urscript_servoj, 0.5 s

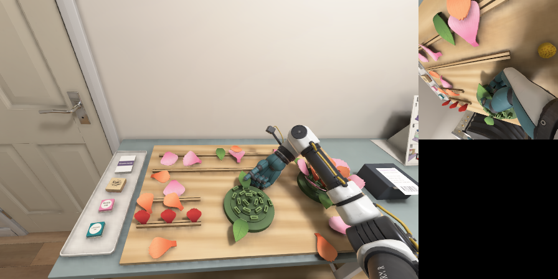R joints 27 57 90 108 -103 90, 441 -339 55, -17 98 -8, 21 -4 -98, 7, tips 15 31 124, 15 62 126, 7 43 73, -10 40 66, -22 39 59. Torso joints 253. Base. Head -24 30. Camera 132 -42 515, 73 -35 -59, -41 -91 4
servoj([0.4633, 0.9971, 1.5666, 1.8859, -1.8048, 1.5648])
rq_move(237)
set_thumb([0.015, 0.031, 0.124])
set_index([0.015, 0.062, 0.126])
set_middle([0.007, 0.043, 0.073])
set_ring([-0.010, 0.040, 0.066])
set_little([-0.022, 0.039, 0.059])
set_torso([0.253])
set_base([0.000, 0.000, 0.0000])
set_head([-0.4200, 0.5244])

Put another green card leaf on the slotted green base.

servoj([0.6574, 0.9931, 1.3860, 1.8585, -1.9383, 1.5431])
rq_move(238)
set_middle([0.006, 0.043, 0.074])
set_little([-0.021, 0.039, 0.059])
